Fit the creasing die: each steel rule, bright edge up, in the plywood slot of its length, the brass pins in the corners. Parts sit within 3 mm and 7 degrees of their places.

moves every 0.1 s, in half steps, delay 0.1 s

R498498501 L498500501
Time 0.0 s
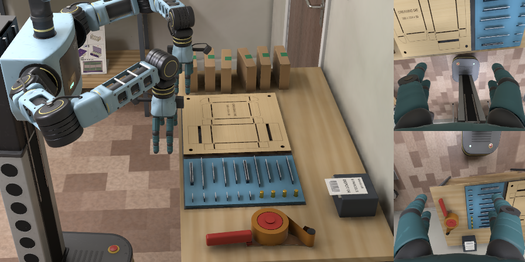C535 R474736585500600500507500600111t519434631i519566631m481566631r481434631e415693539 L485744674500600500493500400112t519566631i519434631m481434631r481566631e454700743

R498494501 L498494501
R498480501e503482501 L498480501e501482497
R496460502e503462501 L496460502e502464499
R496442502e503446501 L496442502e502446499
R496434502e504438503 L496434502e501440497
R496434502e504438503 L496434502e501438497
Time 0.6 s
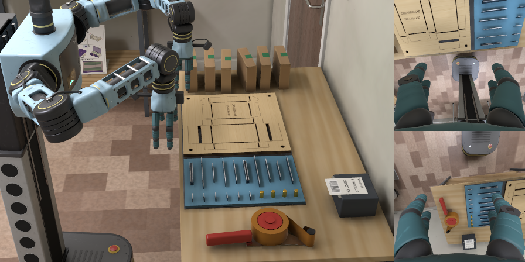C535 R474731585500600500507500600111t519434631i519566631m481566631r481434631e415688539 L485739674500600500493500400112t519566631i519434631m481434631r481566631e454696743

R498444501e503442501 L498444501e502442499
R498460501e503454501 L498462501e500456500
hold
hold
hold
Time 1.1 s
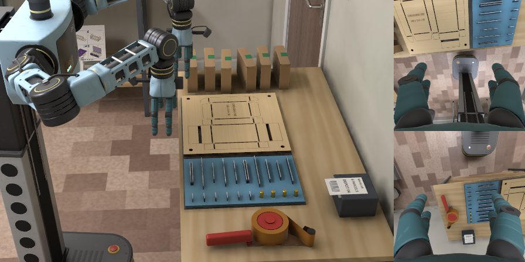C535 R474721585500600500507500600111t519434631i519566631m481566631r481434631e415678539 L485729674500600500493500400112t519566631i519434631m481434631r481566631e454685743

hold
B501500499
B504500492
B512500479
B521499464
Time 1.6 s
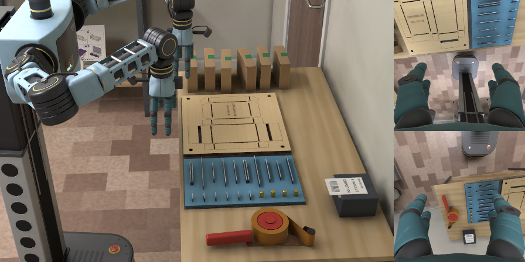C535 R474720585500600500508500600111t519434631i519566631m481566631r481434631e415677538 L486729673500600500492500400112t519566631i519434631m481434631r481566631e455685742

B529498450
B535497439
B539497432
B541497429
B540497428
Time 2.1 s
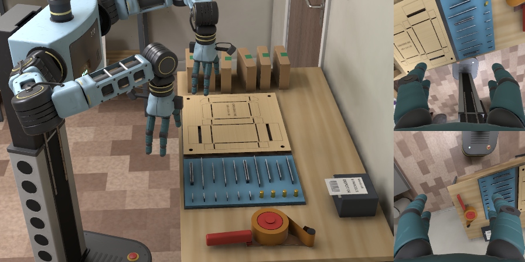C535 R474721560499600500530500595111t519434631i519566631m481566631r481434631e407677529 L505729644500600500470500405112t519566631i519434631m481434631r481566631e485685721

B539497431
B535497438
B530498448
L497498504 B522498460
B514499474
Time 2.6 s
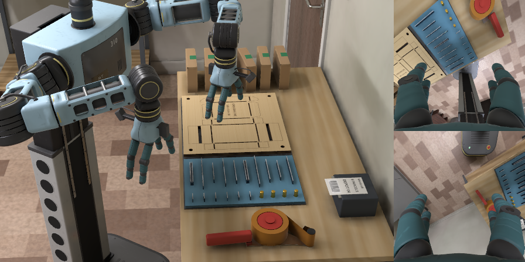C535 R467721534500600501551500586111t519434631i519566631m481566631r481434631e394677520 L516729609500600500449500414112t519566631i519434631m481434631r481566631e517685688

B506500489
hold
hold
hold
hold
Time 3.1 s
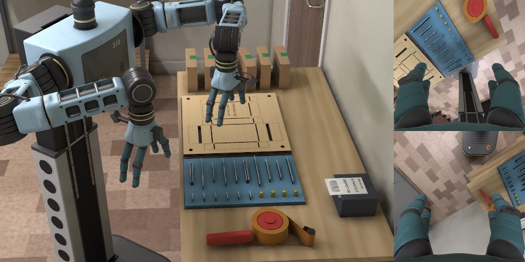C535 R465720532500600500553500584111t519434631i519566631m481566631r481434631e391677518 L517728606500600500447500415112t519566631i519434631m481434631r481566631e522685681

hold
hold
hold
hold
hold
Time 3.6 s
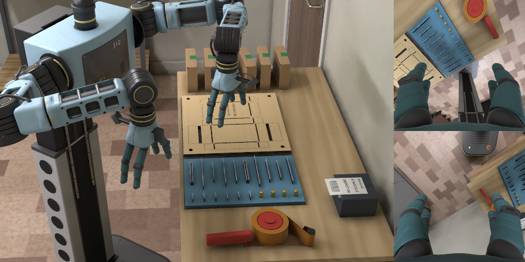C535 R466721532500600500554500584111t519434631i519566631m481566631r481434631e391677518 L517729605500600500447500415112t519566631i519434631m481434631r481566631e522685681

hold
hold
L498502501500492500500t500488500i500512500m500512500r500488500
L496504502500482500500
L494508501500474500500t500489500i500511500m500511500r500489500
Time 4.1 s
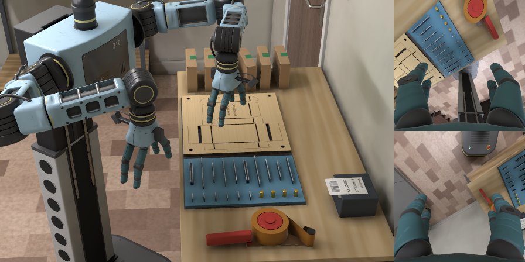C535 R466721532500600500554500584111t519434631i519566631m481566631r481434631e391677518 L517729605500600500447500415111t519564631i519436631m481436631r481564631e522685681

L492512502500468500500t500489499i500510499m500510499r500490499
L489518501500466500500t500489500i500511500m500511500r500489500
L488524499500464500500t500489500i500511500m500511500r500489500
L486530498500462500500t500488500i500512500m500512500r500488500
L483534498500460500500t500488500i500511500m500511500r500489500
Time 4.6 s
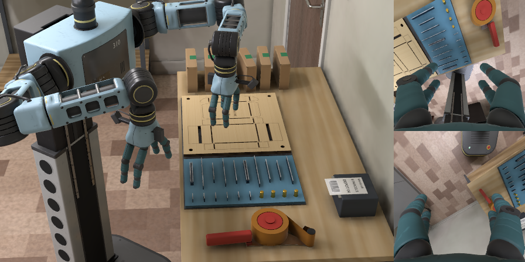C535 R466721532500600500554500584111t519434631i519566631m481566631r481434631e391677518 L515732604500600500469500405072t519543631i519455631m481455631r481545631e522686680

L482538496500458500500t500488500i500511500m500511500r500489500
L480542497500456500500t500488500i500512500m500512500r500488500
L478546496499454498500t500488500i500512500m500512500r500488500
L478548496499454498500t500488500i500512500m500512500r500488500
L476552497500452500500t500489500i500513500m500513500r500487500
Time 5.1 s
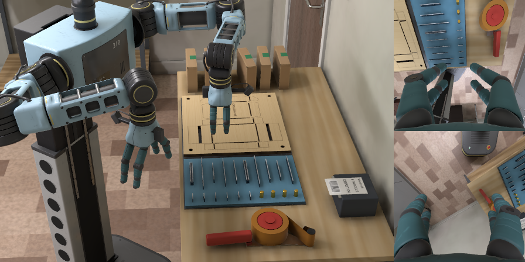C535 R466721532500600500554500584111t519434631i519566631m481566631r481434631e391677518 L512741603500600501499501400037t519524631i519471631m481471631r481529631e522689679

L475554495498452501500t500494500i500512500m500512500r500488500
L475558495500450500500t500496500i500506500m500506500r500494500
L474558493500450500500i500502499m500502499r500498499
L472560494500450500500t500494498i500506497m500506497r500494497
L472562494500450500500t500499500i500502500m500502500r500498500
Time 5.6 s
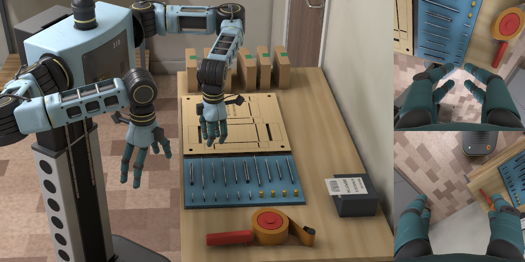C535 R466721532500600500554500584111t519434631i519566631m481566631r481434631e391677518 L507752602500600501533501405016t519515631i519483631m481483631r481517631e522693677

L472562494497450499500
L472564494497448499500
L472564494497448499500
L472564494500448500500t500501500e495528482
L474564493500450500500e494526480
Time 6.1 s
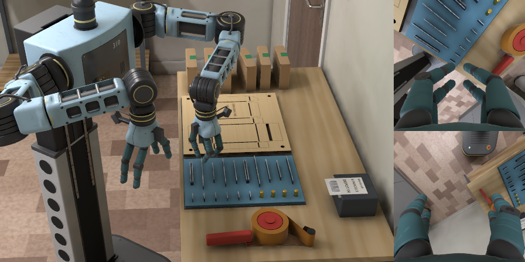C535 R466721532500600500554500584111t519434631i519566631m481566631r481434631e391677518 L502765600500600500564500423013t519514631i519485631m481485631r481515631e521699674

L475562495500450500500
L475562495500452500500
L476562497500452500500
L478560496498454501500
L478558496498454501500
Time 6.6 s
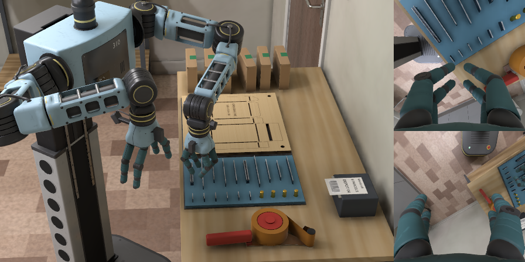C535 R466721532500600500554500584111t519434631i519566631m481566631r481434631e391677518 L497778598500600501586500449014t519515631i519485631m481485631r481515631e520705670

L480556497499456498500
L480554497499458498500
L483548498499460498500
L486546498498460501500
L488542499500462500500
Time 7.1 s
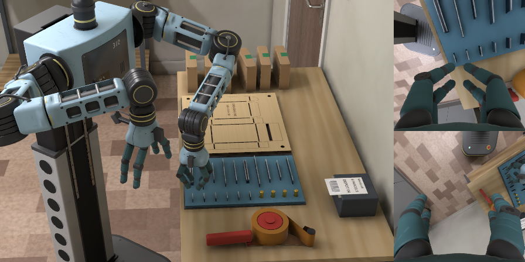C535 R466721532500600500554500584111t519434631i519566631m481566631r481434631e391677518 L493788597500600500597500474014t519515631i519485631m481485631r481515631e518712667

L491540500500464500500
L493536499500468500500
L494532501498472501500
L496530502498480501500
L497528504
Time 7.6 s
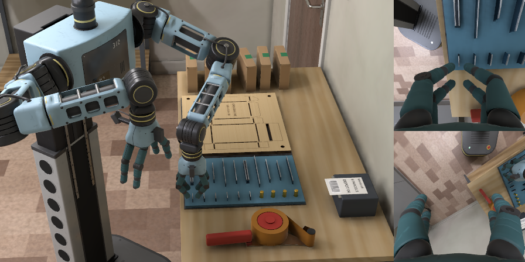C535 R466721532500600500554500584111t519434631i519566631m481566631r481434631e391677518 L492797597499600500600501500014t519515631i519485631m481485631r481515631e516717665

L499522503499496498500
L499518503
hold
hold
hold
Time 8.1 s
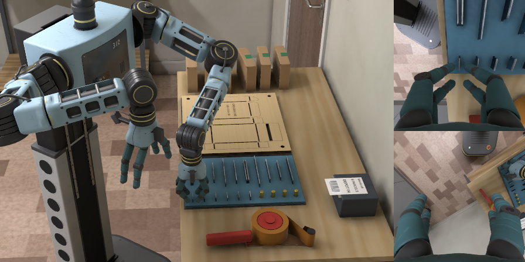C535 R466721532500600500554500584111t519434631i519566631m481566631r481434631e391677518 L491801597500600500600500503014t519515631i519485631m481485631r481515631e515720665

hold
hold
hold
L499498503
L497498504
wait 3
L499506503
L500514500t500495500i500506500m500506500r500494500
L500518500
L500520500t500495500i500506500m500506500
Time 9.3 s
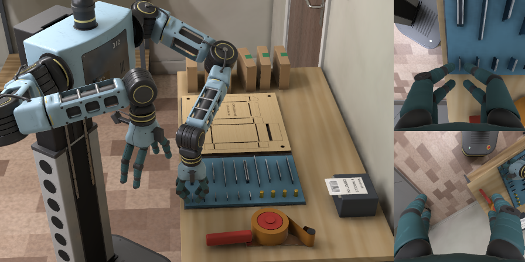C535 R466721532500600500554500584111t519434631i519566631m481566631r481434631e391677518 L491802597500600500600500503012t519514631i519486631m481486631r481514631e514720665

L498516501t500495500i500506500m500506500r500494500
L498512501t500495500i500506500m500506500r500494500
Lt500495500
Lt500494497i500509495m500509495r500491495
Lt500489494i500519489m500517490r500483490
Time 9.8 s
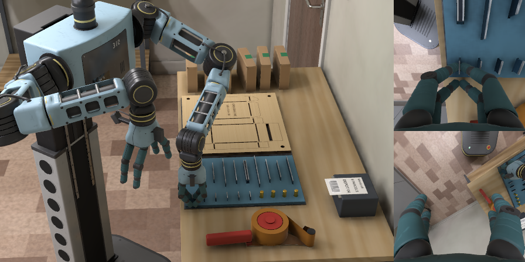C535 R466721532500600500554500584111t519434631i519566631m481566631r481434631e391677518 L491805596500600500600500503000t519508632i519492632m481493632r481507632e514722664

Lt500485490i500526483m500524484r500476484
L499498503i500524485r500477486
L499494503t500484492i500525485m500524486r500477486
L499480503
L501464506t500485493m500523486
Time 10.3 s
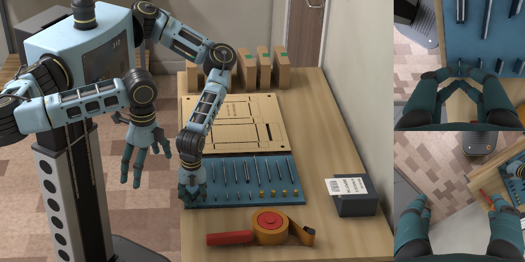C535 R466721532500600500554500584111t519434631i519566631m481566631r481434631e391677518 L491805596500600500600500503000t519506630i519494631m481495630r481505630e514722664

L505450522
L510446545e526464541
L519456580
L528470610
L534484631
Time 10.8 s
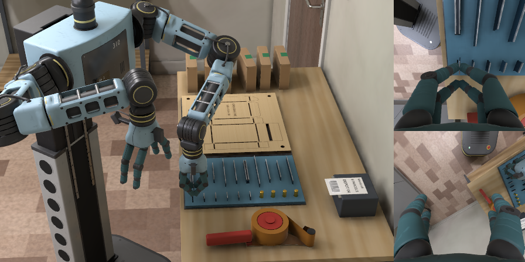C535 R465721531500600501554500584111t519434631i519566631m481566631r481434631e391677518 L493797602500600500600500503000t519506630i519494631m481495630r481505630e517717671

L536494639
L536498643
L536500643
L536500643e474466640
L536500643e461462637
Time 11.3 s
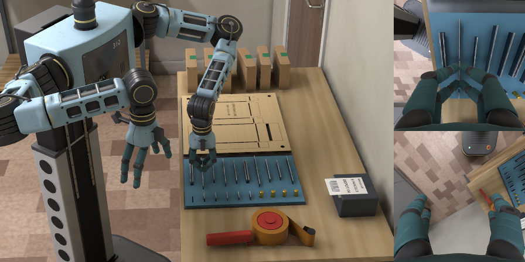C535 R466721532500600500554500584111t519434631i519566631m481566631r481434631e391677518 L500795629500600499600500503000t519506630i519494631m481495630r481505630e519711698

L535500644
L533502641
L529506625
L525512600
L515518564
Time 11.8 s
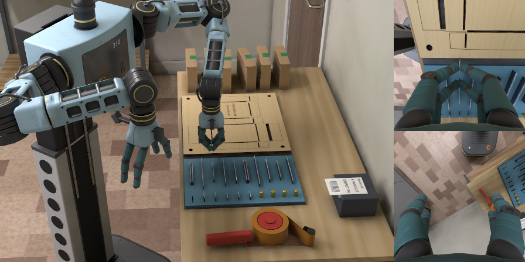C535 R466721532500600500554500584111t519434631i519566631m481566631r481434631e391677518 L508795657500600499600500503000t519506630i519494631m481495630r481505630e509705725

L507524535
L502524512
L500520504
hold
hold
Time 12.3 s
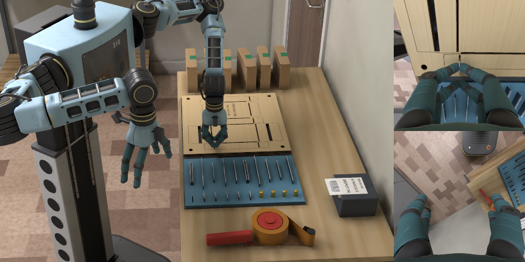C535 R466721532500600500554500584111t519434631i519566631m481566631r481434631e391677518 L510799665500600500600500503000t519506630i519494631m481495630r481505630e505704730

hold
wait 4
L496500497
hold
hold
hold
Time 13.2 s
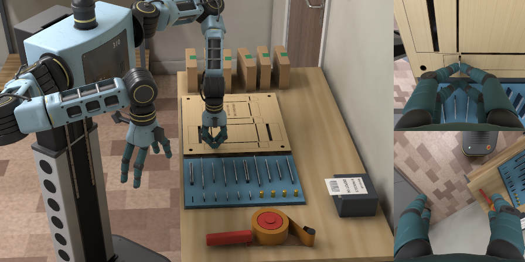C535 R466721532500600500554500584111t519434631i519566631m481566631r481434631e391677518 L510800665500600500600500503000t519506630i519494631m481495630r481505630e505704729

hold
L498502501
L498506501
L498508501
L498510501
L498512501
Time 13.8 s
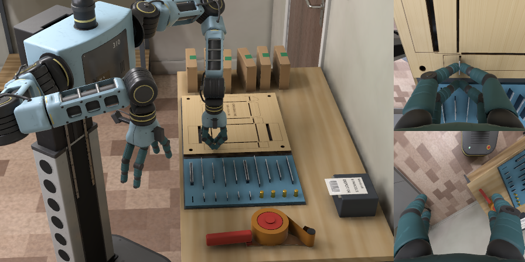C535 R466721532500600500554500584111t519434631i519566631m481566631r481434631e391677518 L510801664500600500600500503000t519506630i519494631m481495630r481505630e506705729

L498514501
L498514501
L498512501
L498508501
hold
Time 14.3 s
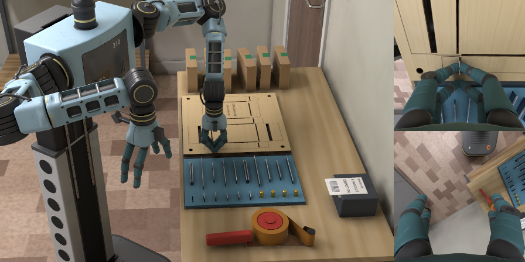C535 R466721532500600500554500584111t519434631i519566631m481566631r481434631e391677518 L510804664500600500600500503000t519506630i519494631m481495630r481505630e506706728

hold
L498500501
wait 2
L498500501t500492497i500513494m500512494r500488494
L498502501t500501500i500501500m500501500r500501500
Lt500502500i500498500m500498500r500502500
L498498501t500504500i500496500m500496500r500504500
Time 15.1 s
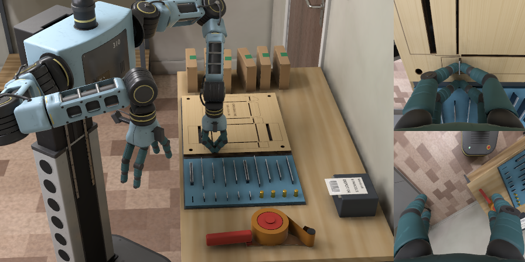C535 R466721532500600500554500584111t519434631i519566631m481566631r481434631e391677518 L510805664500600500600500503000t519508631i519493631m481494631r481507631e506706727

L498484501t500506500i500492500m500492500r500506500
L497468495t500507500i500491500r500506500
L494460467t500504500i500494500m500494500r500505500
L490460433i500498500e535498455
L485472397r500502500e554512418
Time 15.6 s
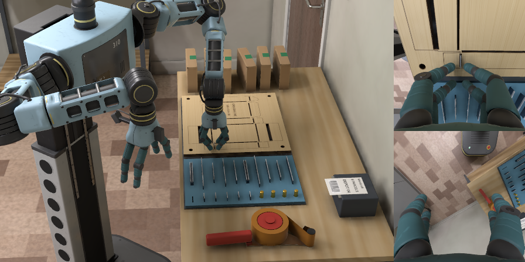C535 R466720532500600500554500584111t519434631i519566631m481566631r481434631e391677518 L510800662500600500600500504014t519515631i519485631m481486631r481514631e506705728

L483484376e562522389
L480494362e558530373
L478496358e548530367
L477496356e536528362
L475498357e525524361
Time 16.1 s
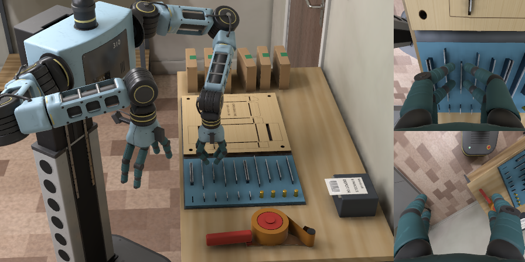C535 R466721532500600500554500584111t519434631i519566631m481566631r481434631e391677518 L506798637500600501600500503014t519515631i519485631m481485631r481515631e517709707

L475498357
L478498358
L478500363
L480502375
L483506403
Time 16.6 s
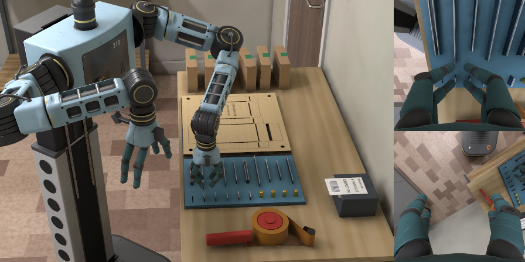C535 R466721532500600500554500584111t519434631i519566631m481566631r481434631e391677518 L502798608500600501600500503014t519515631i519485631m481485631r481515631e520714679

L490512433
L495516464
L500516487
L499512498
L501506502
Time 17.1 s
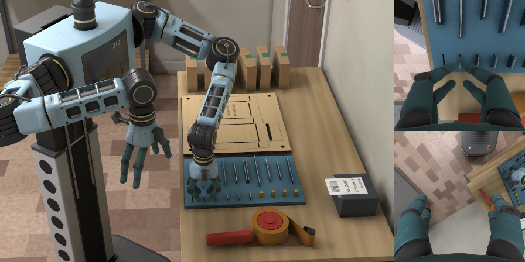C535 R465721532500600500554500584111t519434631i519566631m481566631r481434631e391677518 L500800596500600500600500503014t519515631i519485631m481485631r481515631e516718666

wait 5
L500498504
hold
hold
hold
L500508504
L500514504t500496500i500505500m500505500r500496500
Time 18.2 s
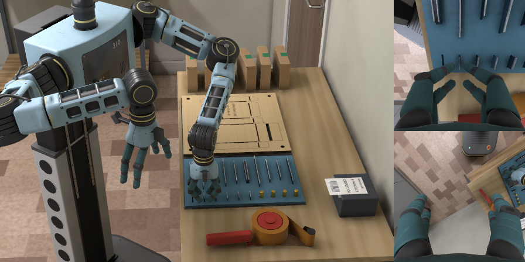C535 R466721532500600500554500584111t519434631i519566631m481566631r481434631e391677518 L500801597500600500600500503014t519515631i519485631m481485631r481515631e516718666

L500520504
L499520503t500496500i500505500r500496500
L499516503t500496500i500505500m500505500r500495500
L499512503t500496500i500505500m500505500
Lt500496500i500505500r500495500
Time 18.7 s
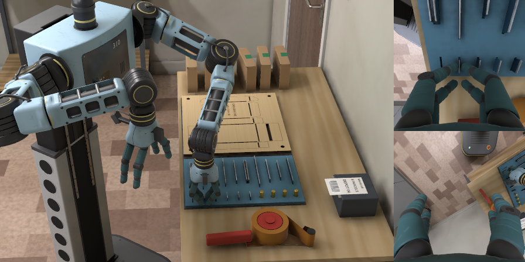C535 R466721532500600500554500584111t519434631i519566631m481566631r481434631e391677518 L501804597500600500600500503004t519510631i519490631m481490631r481511631e515720666

Lt500496500i500504500m500504500r500495500
Lt500498499i500505498m500504499r500496499
Lt500492495i500515492m500513493r500488493
Lt500486492i500523486m500521487r500479487
L498494501t500485491i500525484m500523485r500477485
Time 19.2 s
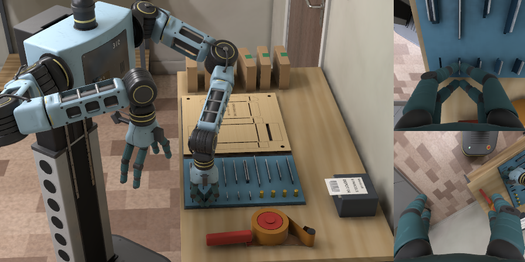C535 R465721532500600500554500584111t519434631i519566631m481566631r481434631e391677518 L501805597500600500600500503000t519508631i519493632m481494631r481507631e515720666

L499480503t500485492i500524485r500478486
L500464504r500478487
L507450521t500486493
L514446544
L524456580
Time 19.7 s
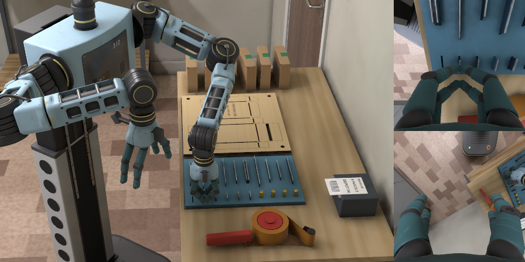C535 R466721532500600500554500584111t519434631i519566631m481566631r481434631e391677518 L501801597500600500600500503000t519507630i519494631m481495630r481505630e516718667

L533470611e523466605
L535484633e516468622
L535492642
L531498646
L527500648
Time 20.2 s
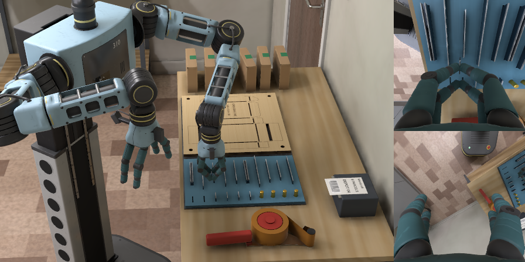C535 R466721532500600500554500584111t519434631i519566631m481566631r481434631e391677518 L507795618501600499600499503000t519507630i519494631m481495630r481505630e520712688

L521500649
L517500649
L512500649
L508500649
L502500648
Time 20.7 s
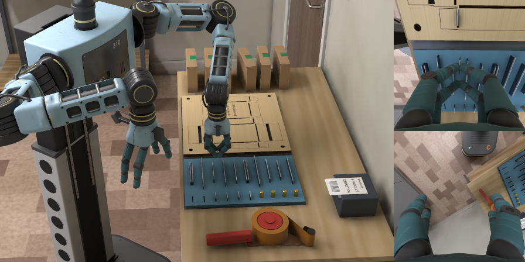C535 R466721532500600500554500584111t519434631i519566631m481566631r481434631e391677518 L512795647500600499600500503000t519507630i519494631m481495630r481505630e513706717

L496500649
L493500648
L489498648
L484500646
L482500643e386460566
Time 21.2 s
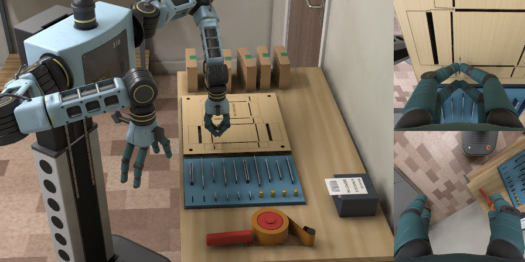C535 R466721532500600500554500584111t519434631i519566631m481566631r481434631e391677518 L512795677500600499600500503000t519507630i519494631m481495630r481505630e494699740

L480506626e401468547
L481510602e422476532
L486518568
L492524536
L496524513
